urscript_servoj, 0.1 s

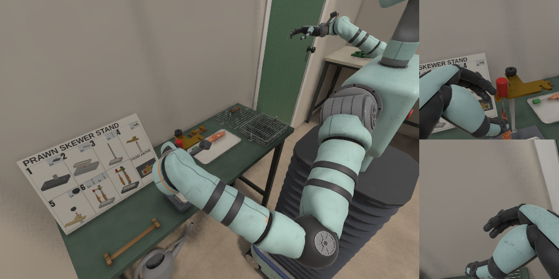R joints 7 78 17 110 127 -50 66, 448 -326 470, 20 93 -31, 98 -21 0, 49, tips 13 8 105, 20 71 105, 5 70 105. L joints -26 60 48 99 135 -83 23, 311 523 313, 21 -62 -75, -98 -14 -16, 37, tips 12 -14 105, 20 -64 106, 6 -64 105. Torso joints 375. Base. Camera -70 770 727, 57 -53 -63, -69 -72 -2
servoj([0.1136, 1.3659, 0.2968, 1.9252, 2.2176, -0.8740, 1.1523]) # right
rq_move(99) # right
set_thumb([0.013, 0.008, 0.105]) # right
set_index([0.020, 0.071, 0.105]) # right
set_middle([0.005, 0.070, 0.105]) # right
servoj([-0.4457, 1.0523, 0.8320, 1.7281, 2.3507, -1.4478, 0.3977]) # left
rq_move(137) # left
set_thumb([0.012, -0.014, 0.105]) # left
set_index([0.020, -0.064, 0.106]) # left
set_middle([0.006, -0.064, 0.105]) # left
set_torso([0.375])
set_base([0.000, 0.000, 0.0000])

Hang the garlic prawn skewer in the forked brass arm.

servoj([0.1159, 1.3686, 0.2968, 1.9239, 2.2189, -0.8745, 1.1541]) # right
rq_move(98) # right
servoj([-0.5203, 0.8310, 0.9005, 1.9053, 2.2607, -1.4598, 0.2242]) # left
set_index([0.020, -0.065, 0.105]) # left
set_torso([0.374])
set_base([0.000, 0.000, -0.0001])
